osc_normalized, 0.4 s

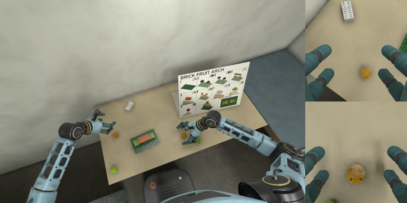R 375 -132 836, -1 53 -85, 100 2 0, 80, tips 19 -48 131, 19 48 131, -19 48 131, -19 -48 131. L 521 268 948, 37 -44 -82, -77 -63 0, 64, tips 19 40 131, 19 -40 131, -19 -40 131, -19 40 131. Base. Camera 205 72 1708, 44 -8 -89, -24 -97 -3

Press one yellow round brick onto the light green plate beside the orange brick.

[0.001, -0.002, -0.009, 0.000, 0.000, 0.000, -0.33, 0.000, 0.029, 0.001, 0.000, -0.039, 0.002, 0.000, -0.034, 0.000, 0.000, 0.034, 0.000, 0.003, 0.002, 0.004, 0.000, 0.000, 0.000, -0.15, 0.000, 0.000, 0.000, 0.000, 0.000, 0.000, 0.000, 0.000, 0.000, 0.000, 0.000, 0.000, 0.000, 0.000, 0.000]
